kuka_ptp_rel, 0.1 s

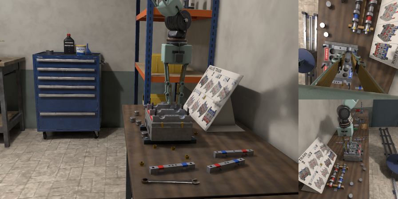R joints 63 55 83 0 42 -63, 448 -806 151, 0 0 -100, 1 -100 0, 26. Torso joints 224. Base. Camera -716 -543 427, 96 -13 -23, -12 -99 3

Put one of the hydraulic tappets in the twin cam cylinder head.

PTP_REL {A1 0.03, A2 0.20, A3 0.10, A4 0.00, A5 -0.32, A6 -0.03}
GRIP(18.2)
